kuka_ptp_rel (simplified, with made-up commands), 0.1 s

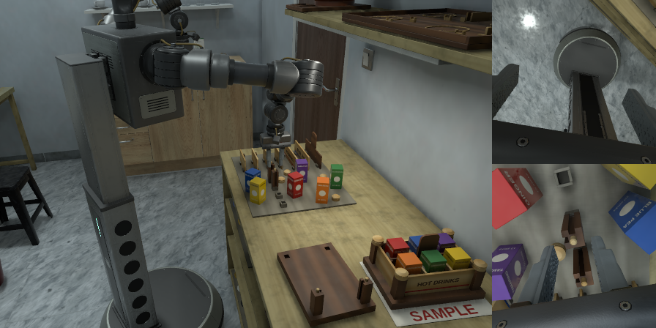R joints 83 37 -110 108 -68 -13 96, 453 -262 127, 0 0 -100, -89 45 0, 36. L joints 136 29 -111 144 -59 26 -155, 338 190 421, 0 0 -100, 0 -100 0, 110. Torso joints 867. Base. Camera -393 -1201 770, 53 71 -46, 79 -61 -2

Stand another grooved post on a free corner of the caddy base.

R: PTP_REL {A1 -1.11, A2 -0.27, A3 -0.19, A4 -1.12, A5 0.82, A6 -0.67, A7 -0.91}
L: PTP_REL {A1 -0.01, A2 0.07, A3 -0.02, A4 0.02, A5 -0.01, A6 -0.02, A7 -0.05}
